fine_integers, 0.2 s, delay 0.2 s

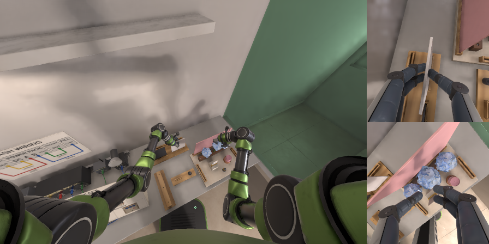R 483 -284 1054, 20 0 -98, -26 -96 -5, 20, tips 0 -19 145, 12 19 146, -12 18 146. L 573 14 939, 29 -42 -86, -90 -43 -9, 0, tips 0 7 145, 12 -9 146, -12 -9 146. Base. Camera 108 -5 1830, 60 -4 -80, -6 -100 0
48295,-28422,105445,-30726,4191,-3063,2008,0,-1893,14470,1151,1867,14564,-1152,1784,14580,57321,1412,93902,23934,-15518,7145,0,0,694,14472,1152,-917,14626,-1151,-926,14617,0,0,0

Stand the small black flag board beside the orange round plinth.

48760,-26807,106931,-30809,3055,-3459,2322,0,-2080,14525,1151,2020,14595,-1152,1957,14619,57358,1358,95177,23933,-15519,7152,0,0,-1906,12772,1151,1265,13460,-1152,1158,13538,-12,-3,-1
